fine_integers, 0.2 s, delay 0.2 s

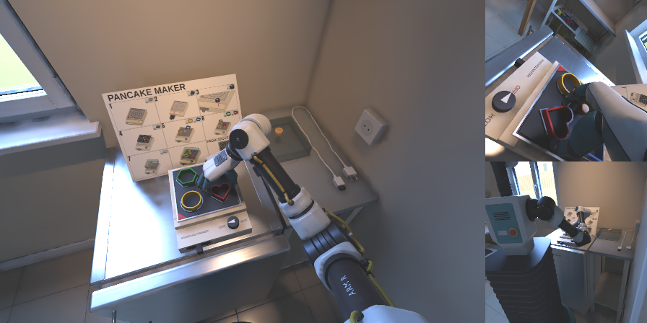R 472 -298 937, 1 -1 -100, 37 93 0, 57, tips 15 10 124, 24 81 125, 6 82 126, -10 43 56, -22 42 51. Base. Camera 145 -117 1503, 50 -41 -77, -63 -78 0
47209,-29781,93702,5847,30728,-63,5650,1491,984,12450,2418,8087,12521,619,8182,12567,-1008,4265,5593,-2203,4162,5065,0,0,0

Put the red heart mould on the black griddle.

47324,-30038,95297,6114,30652,-89,6226,1489,760,12454,2419,8480,12522,622,8463,12561,-1013,4225,5685,-2171,4161,5055,-6,-17,0
